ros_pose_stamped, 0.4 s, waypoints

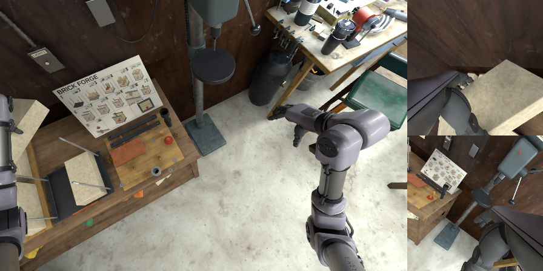R 450 -270 392, 0 0 -100, 87 50 0, 96, tips 15 -12 123, 26 105 124, 5 106 125, -16 106 122, -40 102 103. L 453 678 383, -6 -3 -100, -11 -99 3, 96, tips 15 10 123, 27 -114 120, 5 -114 120, -17 -113 118, -40 -103 102. Base. Head 0 68. Camera 216 0 934, 37 0 -93, 0 -100 0
right_pose: {position: {x: 0.4499, y: -0.2704, z: 0.3918}, orientation: {x: 0.499, y: 0.866, z: 0.000, w: 0.000}}
right_gripper: {position: 0.0960}
right_thumb: {thumb_x: 0.0151, thumb_y: -0.0121, thumb_z: 0.1230}
right_index: {index_x: 0.0259, index_y: 0.1055, index_z: 0.1244}
right_middle: {middle_x: 0.0050, middle_y: 0.1064, middle_z: 0.1253}
right_ring: {ring_x: -0.0161, ring_y: 0.1063, ring_z: 0.1217}
right_little: {little_x: -0.0397, little_y: 0.1021, little_z: 0.1031}
left_pose: {position: {x: 0.4534, y: 0.6784, z: 0.3831}, orientation: {x: 0.998, y: -0.053, z: -0.029, w: 0.016}}
left_gripper: {position: 0.0960}
left_thumb: {thumb_x: 0.0150, thumb_y: 0.0104, thumb_z: 0.1225}
left_index: {index_x: 0.0269, index_y: -0.1142, index_z: 0.1196}
left_middle: {middle_x: 0.0050, middle_y: -0.1137, middle_z: 0.1201}
left_ring: {ring_x: -0.0168, ring_y: -0.1132, ring_z: 0.1178}
left_little: {little_x: -0.0400, little_y: -0.1032, little_z: 0.1024}
base: {forward: 0.0000, left: 0.0000, turn_left: 0.000}
head: {pan: -0.001, tilt: 1.195}

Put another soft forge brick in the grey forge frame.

right_pose: {position: {x: 0.4505, y: -0.2698, z: 0.3919}, orientation: {x: 0.499, y: 0.866, z: 0.000, w: 0.001}}
right_thumb: {thumb_x: 0.0150, thumb_y: -0.0120, thumb_z: 0.1231}
right_index: {index_x: 0.0259, index_y: 0.1054, index_z: 0.1244}
right_middle: {middle_x: 0.0050, middle_y: 0.1063, middle_z: 0.1253}
right_ring: {ring_x: -0.0161, ring_y: 0.1062, ring_z: 0.1218}
right_little: {little_x: -0.0397, little_y: 0.1020, little_z: 0.1032}
left_pose: {position: {x: 0.4403, y: 0.6737, z: 0.3740}, orientation: {x: 0.999, y: -0.031, z: -0.028, w: 0.016}}
left_gripper: {position: 0.0944}
left_thumb: {thumb_x: 0.0166, thumb_y: -0.0241, thumb_z: 0.1245}
left_index: {index_x: 0.0279, index_y: -0.0943, index_z: 0.1256}
left_middle: {middle_x: 0.0050, middle_y: -0.1086, middle_z: 0.1211}
left_ring: {ring_x: -0.0188, ring_y: -0.1041, ring_z: 0.1208}
left_little: {little_x: -0.0395, little_y: -0.1031, little_z: 0.1025}
base: {forward: -0.0003, left: -0.0003, turn_left: 0.000}
